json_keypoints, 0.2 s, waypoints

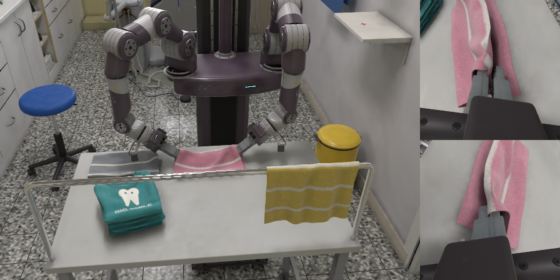R 335 -215 837, 21 81 -55, 66 30 69, 2. L 333 -4 836, 19 -81 -56, -66 31 -68, 10. Base. Camera 1493 -202 1696, -82 7 -57, 9 100 -1
{"right": {"points": [310.9, -312.3, 903.8, 328.2, -218.8, 829.8, 342.8, -212.1, 845.0]}, "left": {"points": [310.1, 93.2, 902.9, 323.6, 1.1, 825.8, 343.1, -8.2, 846.0]}, "base": [0.0, 0.0, 0.000]}

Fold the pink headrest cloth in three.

{"right": {"points": [314.0, -311.4, 907.6, 323.7, -221.6, 825.4, 354.0, -207.8, 856.8]}, "left": {"points": [312.8, 93.2, 906.0, 320.7, 3.3, 823.5, 351.5, -11.0, 855.2]}, "base": [0.1, 1.1, 0.000]}
